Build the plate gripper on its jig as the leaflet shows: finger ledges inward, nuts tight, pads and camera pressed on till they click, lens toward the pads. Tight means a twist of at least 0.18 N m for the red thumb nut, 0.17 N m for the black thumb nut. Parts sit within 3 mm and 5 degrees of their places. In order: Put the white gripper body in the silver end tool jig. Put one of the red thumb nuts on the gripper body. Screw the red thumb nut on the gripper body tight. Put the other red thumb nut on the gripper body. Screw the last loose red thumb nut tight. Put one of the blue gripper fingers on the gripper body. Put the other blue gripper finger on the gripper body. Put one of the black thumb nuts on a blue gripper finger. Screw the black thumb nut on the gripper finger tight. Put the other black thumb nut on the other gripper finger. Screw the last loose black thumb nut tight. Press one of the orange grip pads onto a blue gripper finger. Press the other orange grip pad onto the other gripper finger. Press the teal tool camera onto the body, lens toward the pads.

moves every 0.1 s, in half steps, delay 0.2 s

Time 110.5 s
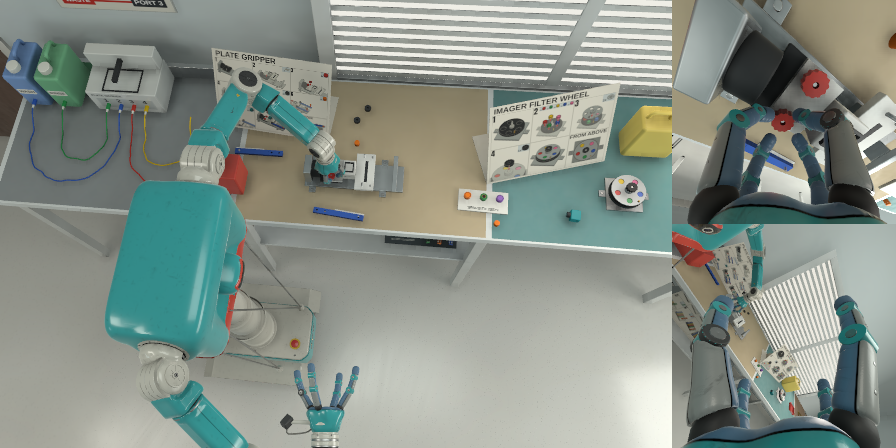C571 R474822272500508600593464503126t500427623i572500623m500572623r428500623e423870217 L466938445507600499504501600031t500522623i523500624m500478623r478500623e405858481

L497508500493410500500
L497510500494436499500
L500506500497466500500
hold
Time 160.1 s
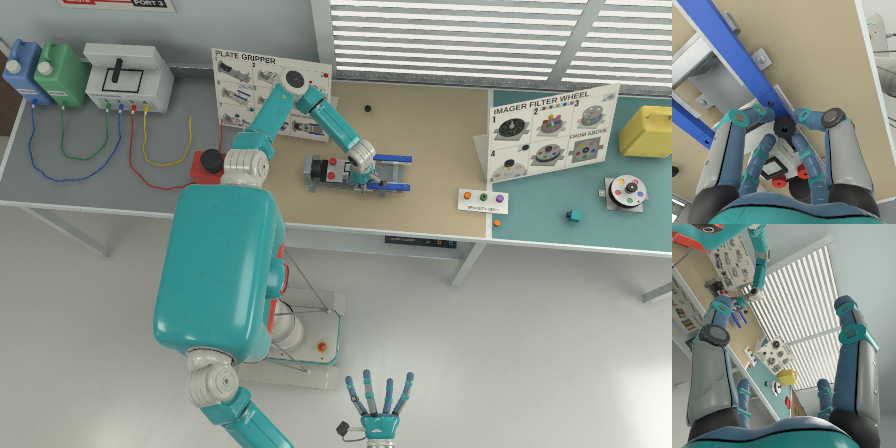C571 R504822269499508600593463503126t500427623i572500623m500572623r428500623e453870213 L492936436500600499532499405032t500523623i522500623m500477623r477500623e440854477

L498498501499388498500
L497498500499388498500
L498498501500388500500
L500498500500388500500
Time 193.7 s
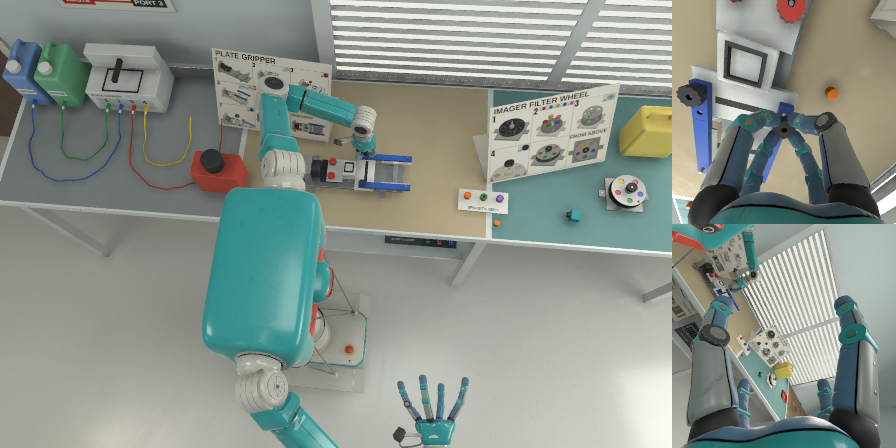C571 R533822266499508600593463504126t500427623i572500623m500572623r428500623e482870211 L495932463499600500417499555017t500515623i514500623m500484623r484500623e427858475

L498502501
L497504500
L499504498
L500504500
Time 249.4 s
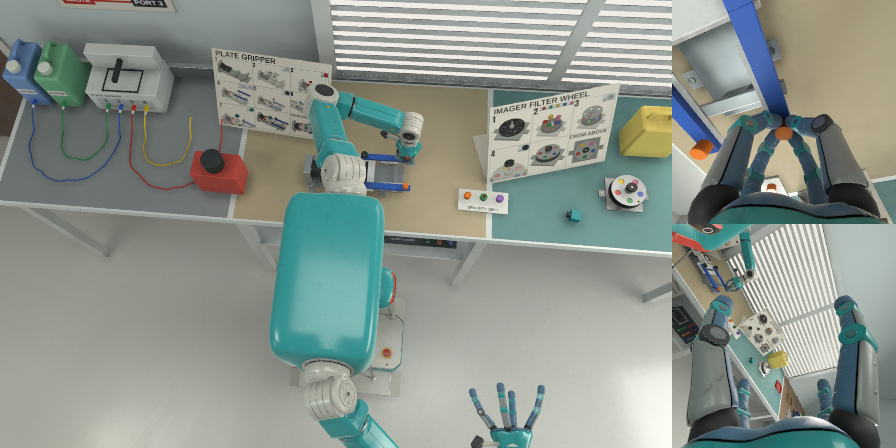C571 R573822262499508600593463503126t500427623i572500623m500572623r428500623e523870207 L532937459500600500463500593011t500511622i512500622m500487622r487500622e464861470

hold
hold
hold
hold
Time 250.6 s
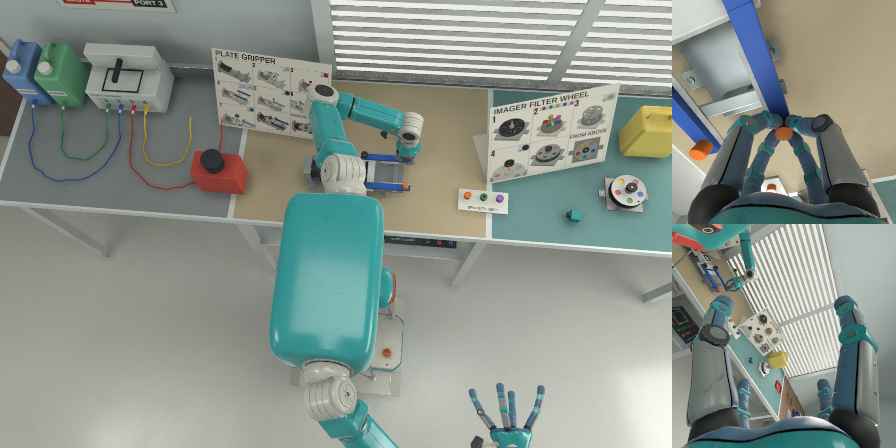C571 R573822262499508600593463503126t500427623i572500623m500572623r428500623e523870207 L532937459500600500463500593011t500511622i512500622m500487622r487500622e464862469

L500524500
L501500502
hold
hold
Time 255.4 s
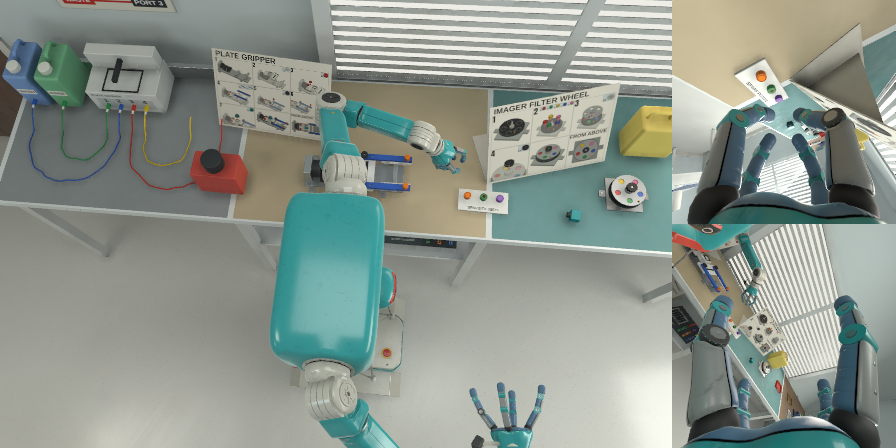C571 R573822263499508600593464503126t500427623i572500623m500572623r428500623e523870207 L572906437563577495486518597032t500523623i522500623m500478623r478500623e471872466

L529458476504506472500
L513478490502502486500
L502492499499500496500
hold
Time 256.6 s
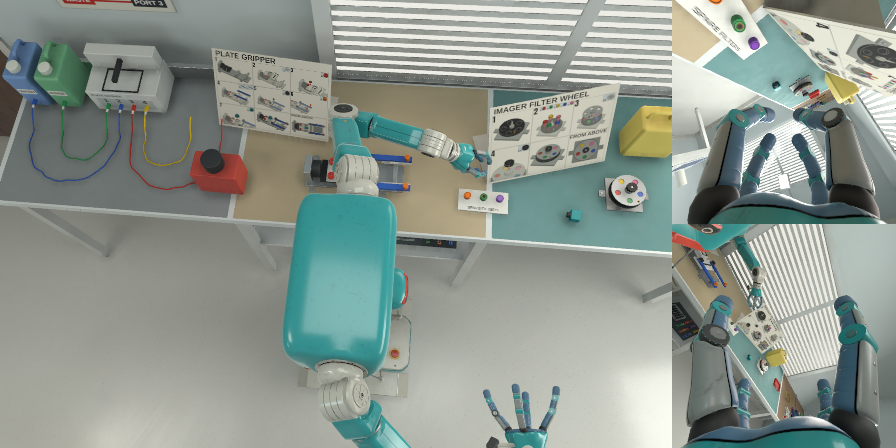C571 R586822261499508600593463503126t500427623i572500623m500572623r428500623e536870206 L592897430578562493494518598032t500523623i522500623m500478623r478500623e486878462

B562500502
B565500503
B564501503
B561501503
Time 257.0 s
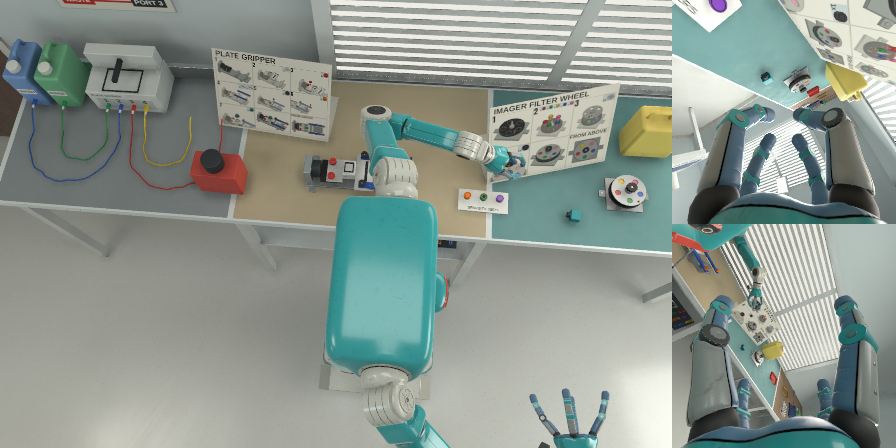C571 R613822259499508600593463504126t500427623i572500623m500572623r428500623e563870203 L618897428578563494493518598032t500523623i522500623m500478623r478500623e512878459

B554501500
B545501498
L493496500 B536501497
B525501497
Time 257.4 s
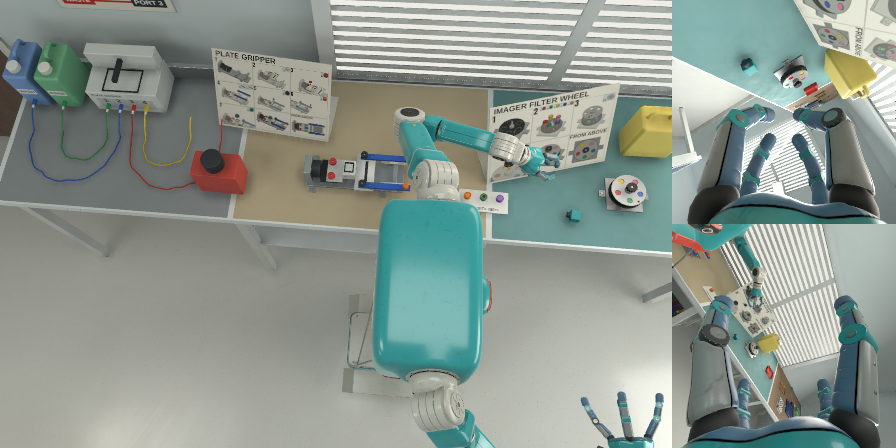C571 R638822258498508600593464505126t500427623i572500623m500572623r428500623e587870202 L641898427578563494492518598032t500523623i522500623m500478623r478500623e533878457

B512501497
hold
hold
hold
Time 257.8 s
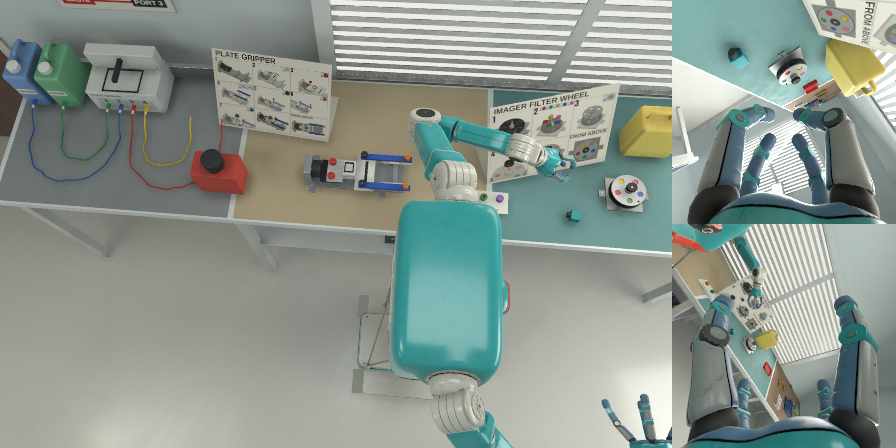C571 R644822257498508600593464504126t500427623i572500623m500572623r428500623e593870201 L648898426578563494493518598032t500523623i522500623m500478623r478500623e541878457

hold
L515510496504502512500t500503500i503500500m500497500r497500500 B500500500
L523522490508506524500t500511500i512500500m500489500r488500500
L534542485512510536500t500512500i513500500m500487500r487500500
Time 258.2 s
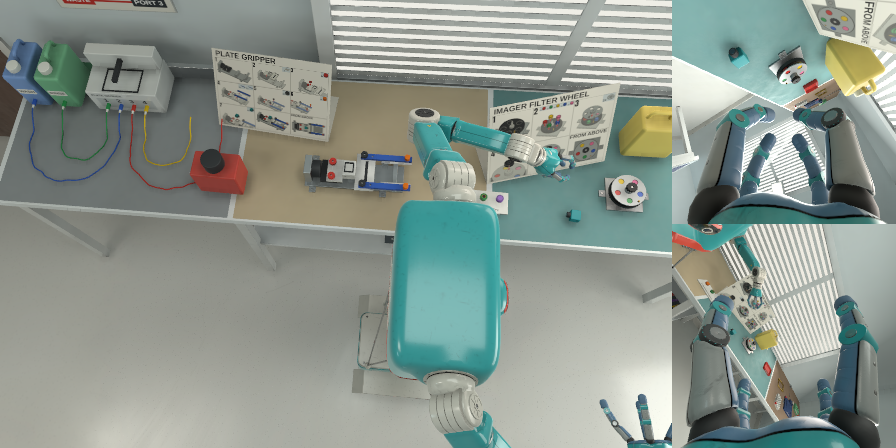C571 R644822257498508600593464504126t500427623i572500623m500572623r428500623e594870201 L649899426576565494493517598033t500523623i523500623m500477623r477500623e544877458

L543560477515514544500t500509500
L550574470517518550500
L553584465517520552500
L551584461515522554500
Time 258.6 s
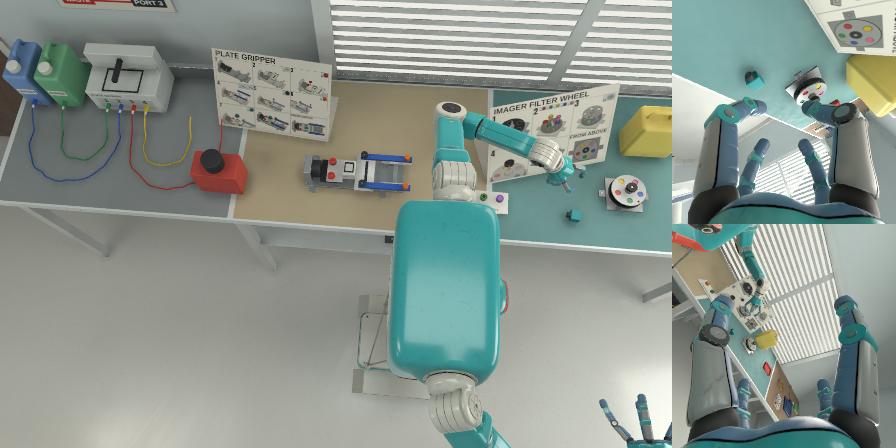C571 R644822257499508600593463504126t500427623i572500623m500572623r428500623e593870201 L657912421551586496500505600057t500535623i535500623m500465623r465500623e567875459

L545576461511524552500
L538560464509522546500
L532550469506518538500
L524538475503514528500
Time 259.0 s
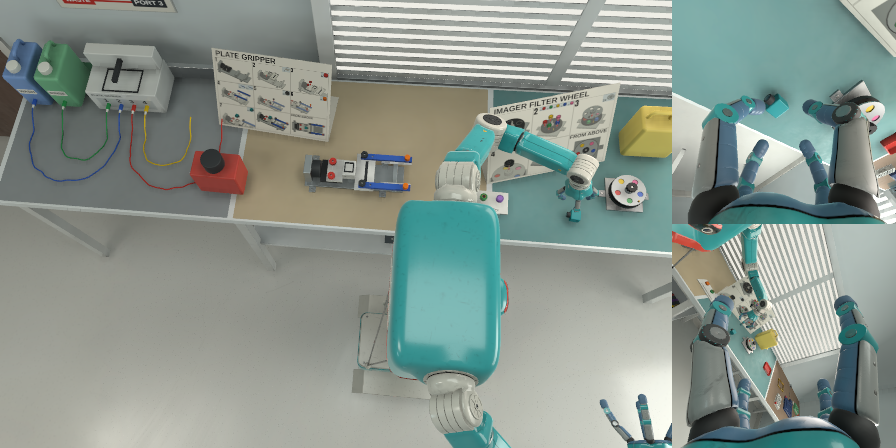C571 R644822257499508600593464504126t500427623i572500623m500572623r428500623e593870201 L666930413515599499516499599058t500536623i536500623m500464623r464500623e594877446

L514528482502508519500
L506516491502504509500
hold
hold
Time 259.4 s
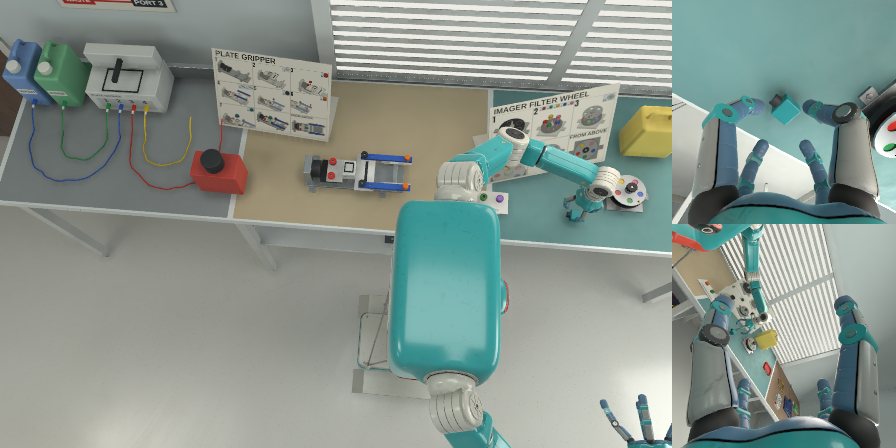C571 R644822257499508600593464504126t500427623i572500623m500572623r428500623e593870201 L670937409499600500524500597058t500536623i536500623m500464623r464500623e604878438

hold
hold
L500510497499498498500
L500526497499496498500
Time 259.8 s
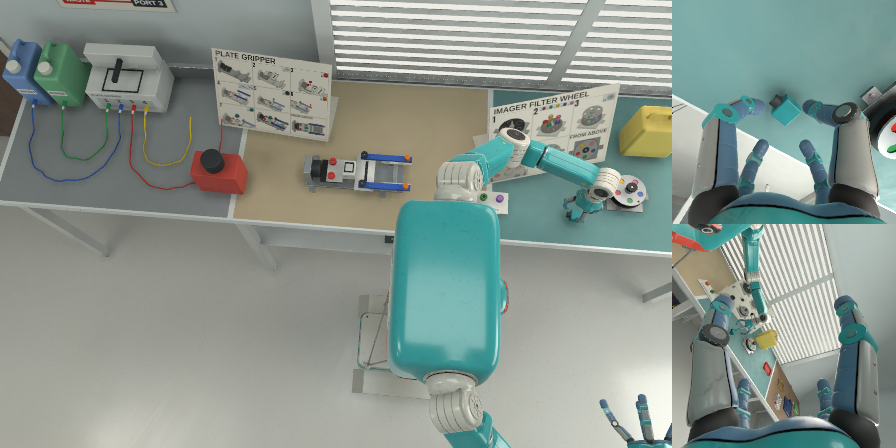C571 R644822257498508600593464504126t500427623i572500623m500572623r428500623e593870201 L670937409500600500524500597058t500536623i536500623m500464623r464500623e604878438

L499538498
L499540498500498500500
L499538498
L499534498
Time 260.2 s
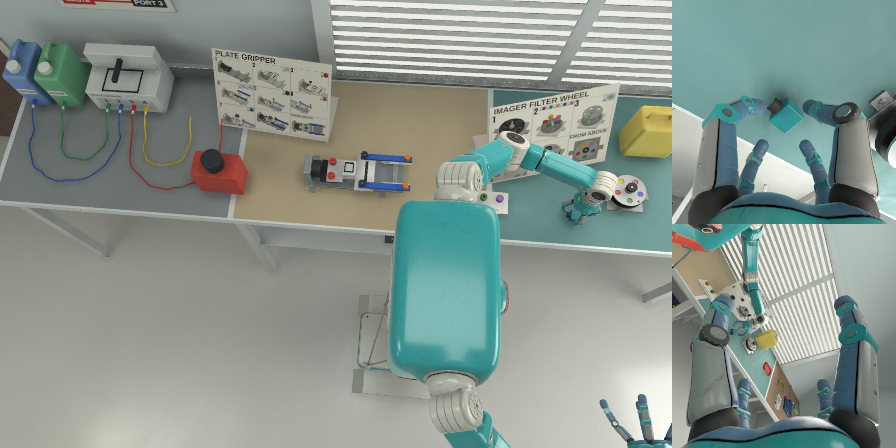C571 R644822257498508600593464504126t500427623i572500623m500572623r428500623e593870201 L670945409500600500522500598058t500536623i536500623m500464623r464500623e604880435

L498524501
L498516501
L498508501
hold
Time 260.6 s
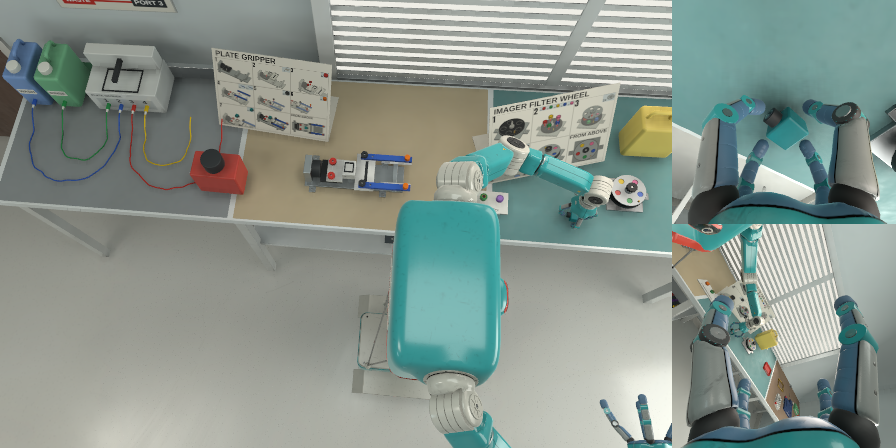C571 R644822257498508600593464504126t500427623i572500623m500572623r428500623e593870201 L670951409500600500522500598058t500536623i536500623m500464623r464500623e604882433

hold
hold
hold
Lt500495500i495500500m500506500r505500500
hold
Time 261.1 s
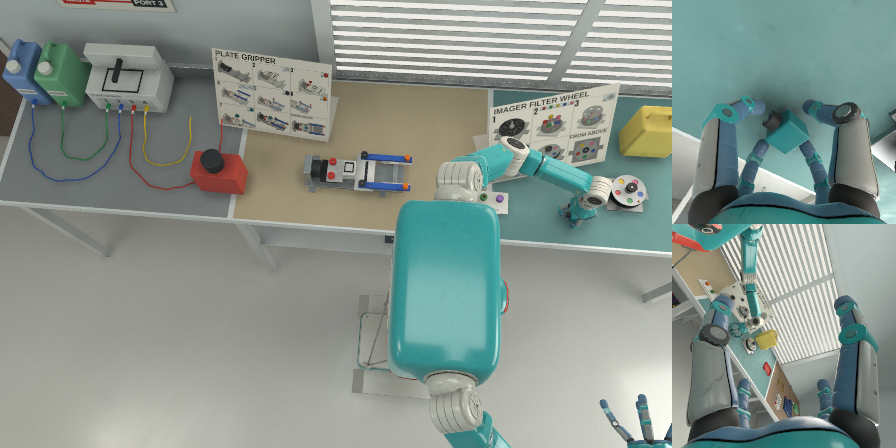C571 R644822257498508600593464504126t500427623i572500623m500572623r428500623e593870201 L670951409500600500522500598058t500536623i536500623m500464623r464500623e604882433

Lt500495500i495500500m500506500
Lt500495500i495500500m500506500r504500500
Lt500495500i495500500m500506500r504500500
Lt500495500i495500500m500506500r504500500
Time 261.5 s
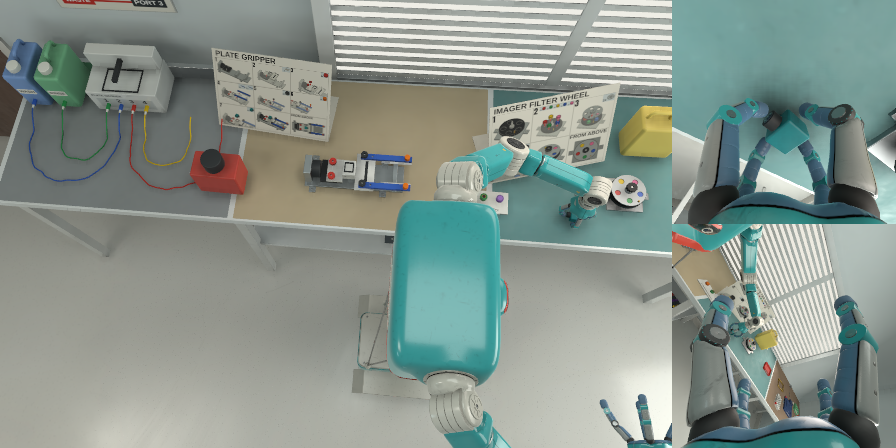C571 R644822257498508600593464504126t500427623i572500623m500572623r428500623e593870201 L670951409500600500522500598045t500529623i530500623m500471623r469500623e604882433

Lt500495500i495500500m500506500r504500500
Lt500495500i495500500m500506500r504500500
Lt500495500i500500499m500501499r499500500
Lt500496498i492500497m500508497r506500498
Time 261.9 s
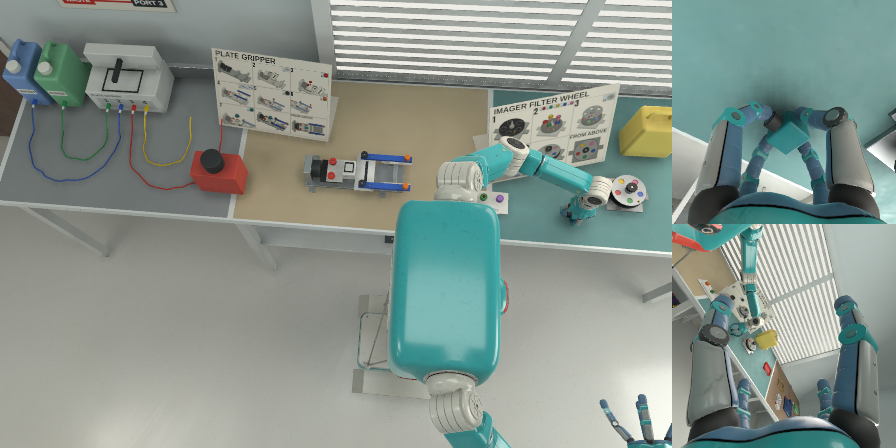C571 R644822257498508600593464504126t500427623i572500623m500572623r428500623e593870201 L670951409500600500521500598034t500524623i526500624m500476624r472500623e604882433

Lt500488494i480500491m500520490r519500492
Lt500481489i470500484m500531482r530500484
Lt500479488i468500482m500532480r532500482
Lt500480489m500531481r531500483
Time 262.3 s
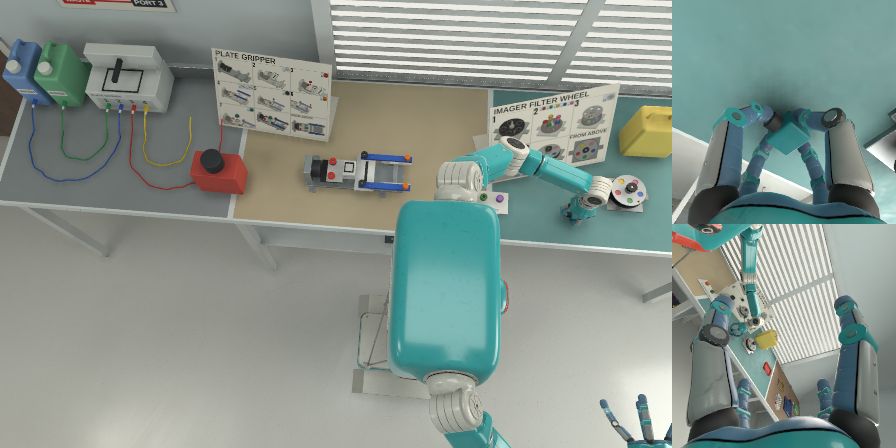C571 R644822257498508600593464504126t500427623i572500623m500572623r428500623e593870201 L670951409500600500521500598030t500522622i525500623m500478623r474500622e604882433

hold
hold
hold
hold
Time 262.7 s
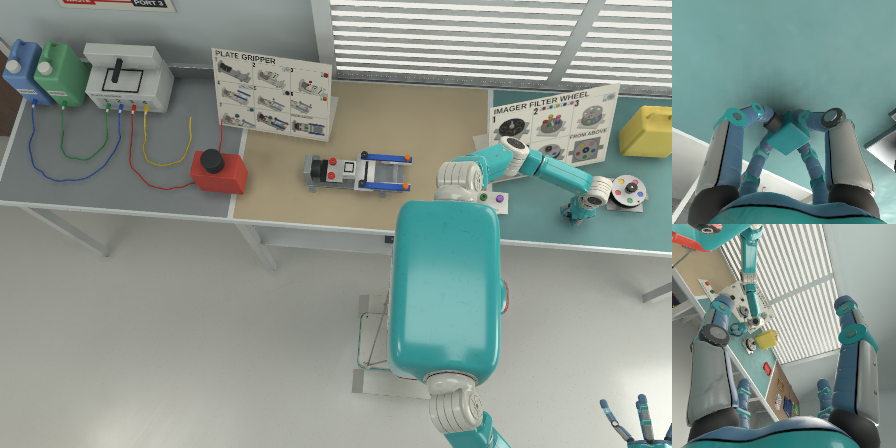C571 R644822257498508600593464504126t500427623i572500623m500572623r428500623e593870201 L670951409500600500521500598030t500521622i524500622m500478623r474500622e604882433

L497478502
L495458506500502497500
L490440513499506496500
L485426516497516490500
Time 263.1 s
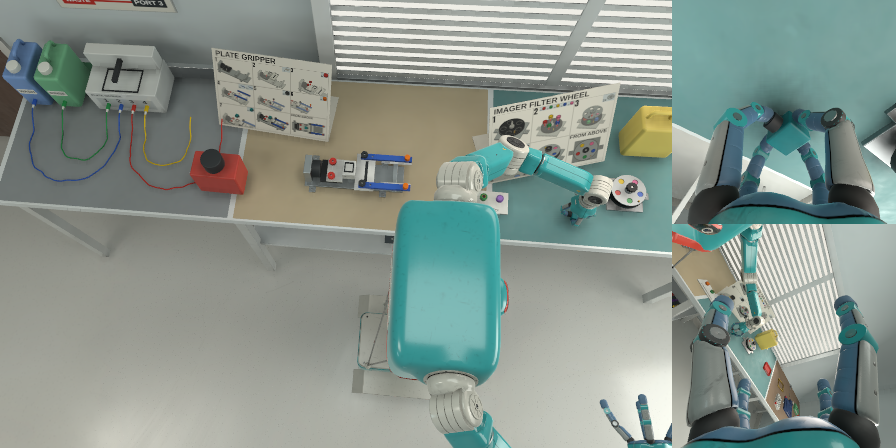C571 R644822257498508600593464504126t500427623i572500623m500572623r428500623e593870201 L670947410501600500522500598030t500521622i524500622m500478623r474500622e603881435

L482406519498536477500
L479392518499556463500
L477390512505572451500
L478396504512578446500
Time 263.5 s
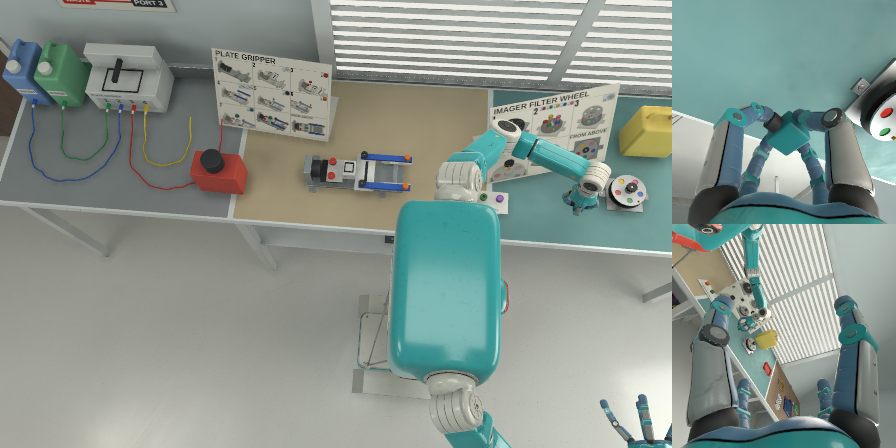C571 R644822257498508600593464504126t500427623i572500623m500572623r428500623e593870201 L667928413517598496546495589030t500521622i524500622m500478623r474500622e594874449

L478398497519578443500e424444562
L476400495527576440500e424438555
L474408495531566442500
L474414495533558445500
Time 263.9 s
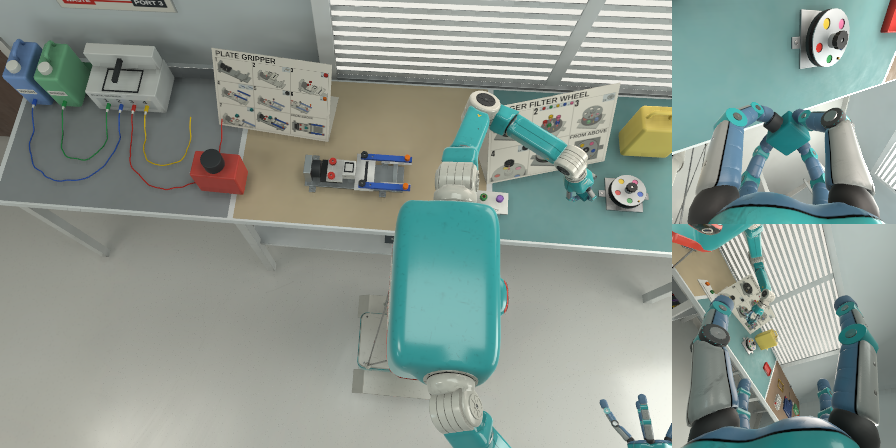C571 R644822257498508600593464504126t500427623i572500623m500572623r428500623e593870201 L663906413553584489577457547030t500521622i524500622m500478623r474500622e577861463

L475424494531546452500
L478442494527534462500
L488466497516518478500
hold
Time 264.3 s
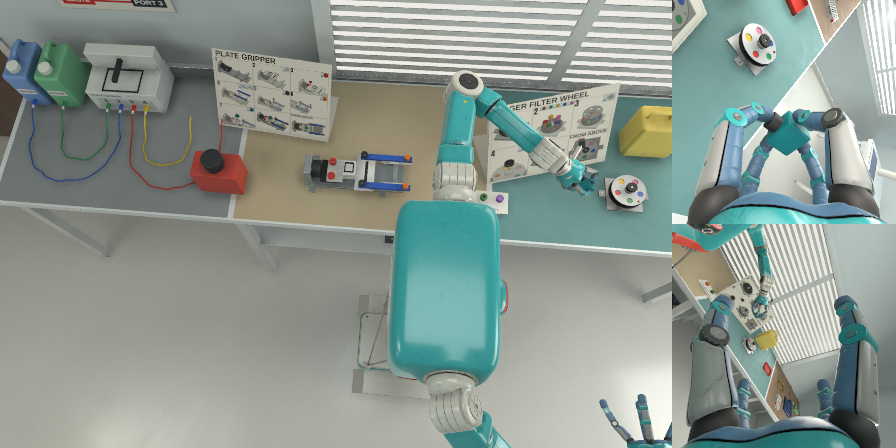C571 R644822257498508600593463504126t500427623i572500623m500572623r428500623e594870201 L658890412575564483565425507030t500521622i524500622m500478623r474500622e565848469

hold
L498498501500500500500
hold
hold
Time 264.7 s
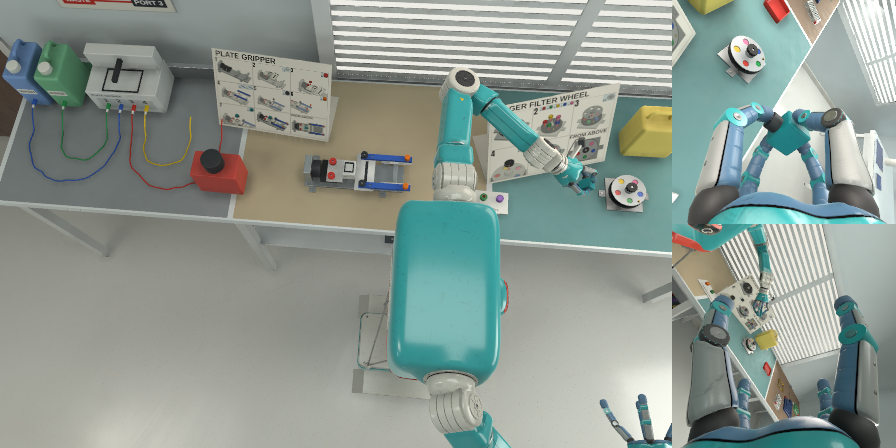C571 R644822257498508600593464504126t500427623i572500623m500572623r428500623e594870201 L658888412577562482563423503030t500521622i524500622m500478623r474500622e564847469

hold
B496500500
B490500500
B483500500
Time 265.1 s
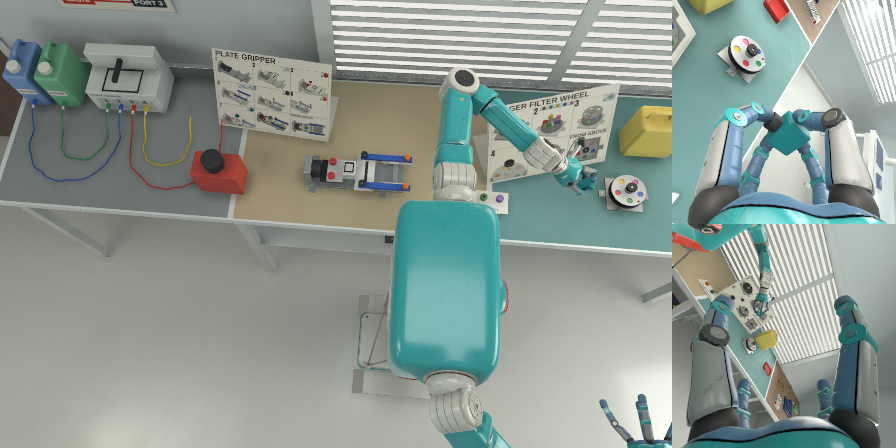C571 R644823257498508600593464504126t500427623i572500623m500572623r428500623e593870201 L658889412577562482563423503030t500521622i524500622m500478623r474500622e563847470

B475500500
Li469499483r530499484 B468500500
B462500500
B456500500
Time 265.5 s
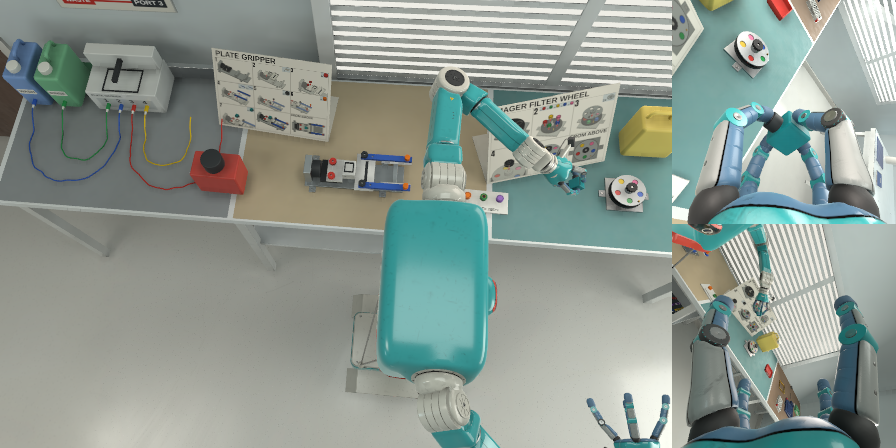C571 R633822258498508600593464504126t500427623i572500623m500572623r428500623e583870202 L647888413577562482563423503030t500521622i524500622m500478623r474500622e553847470

B450500500
B444500500
B440500500
Li469499483r530499484 B437500500
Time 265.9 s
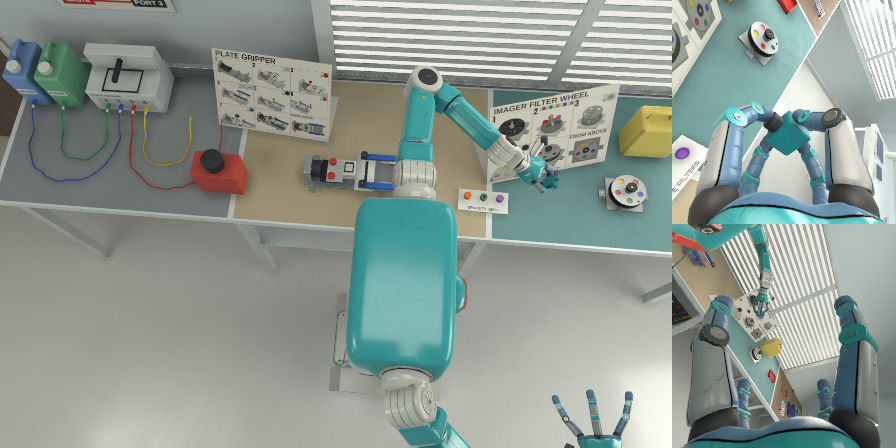C571 R612823260498508600593464504126t500427623i572500623m500572623r428500623e561870204 L626889414577562482563423503030t500521622i524500622m500478623r474500622e531847472

L500498500i469499483r531499484 B432500499
Li469499483r531499484 B430500499
Li469499483r530499484 B429500499
Li469499483r530499483 B428500499
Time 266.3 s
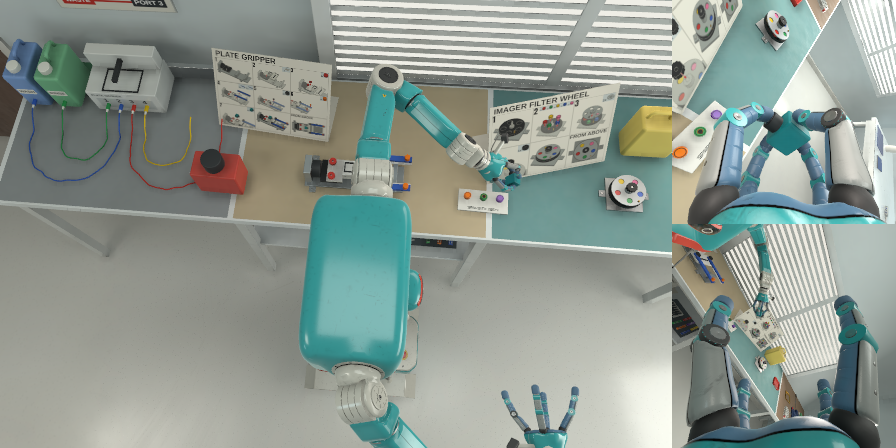C571 R583822262498508600593464504126t500427623i572500623m500572623r428500623e533870206 L597888417577562482563423503030t500521622i524500622m500478623r474500622e503847475

Li469499483r530499483 B428500499
Li469499483r530499483 B428500499
Li469499483r530499483 B430500499
Li469499483r530499484 B433500499
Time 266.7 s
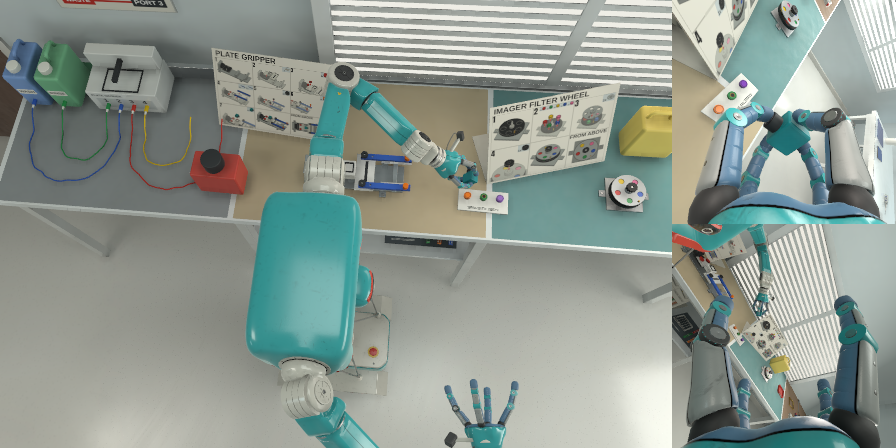C571 R551822265498508600593463504126t500427623i572500623m500572623r428500623e501870209 L566888419577562482563422503030t500521622i524500622m500478623r474500622e472847477

Li469499483r530499484 B435500499
Li469499483r530499483 B440500499
Li469499483m499531481r530499483 B443500499
Li469498483m499531481r530498483 B448500499
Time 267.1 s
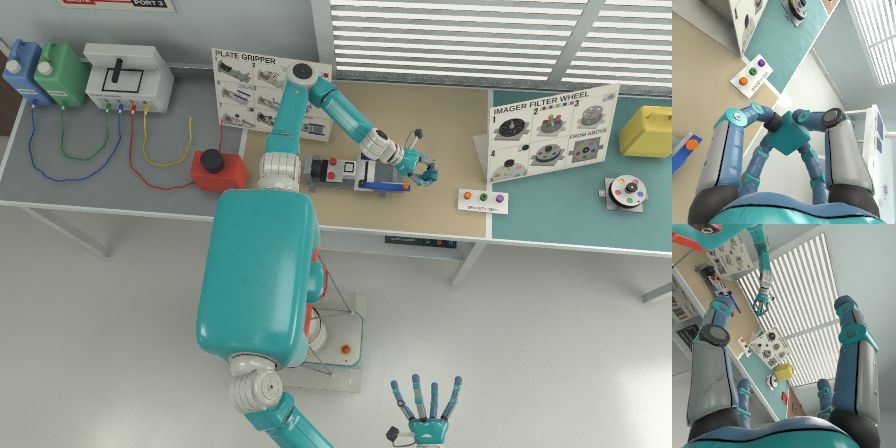C571 R523822267499508600593463504126t500427623i572500623m500572623r428500623e473870211 L538888422577562482563422503030t500521622i524500622m500478623r474500622e444847479

Li469498483m499531481r530498484 B455500499
Li469498483m499531481r530498484 B460500499
Li469498483m499531481r530498483 B467500499
Li469498483m499531481r530498483 B474500499
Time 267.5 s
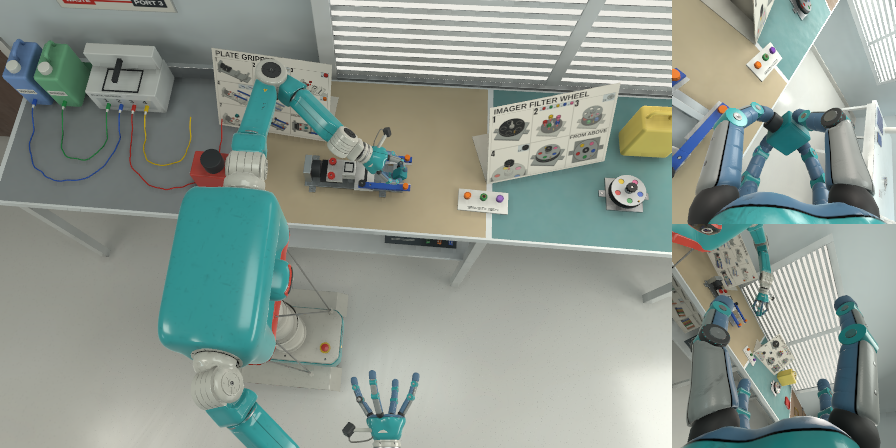C571 R503822269499508600593463504126t500427623i572500623m500572623r428500623e453870213 L518888423577562482563422503030t500521622i524500622m500478623r474500622e424847481

Li469498483m499531481r530498483 B480500500
Li469498483m499531481r530498483 B488500500
Li469498483m499531481r530498483
Li469498483m499531481r530498483
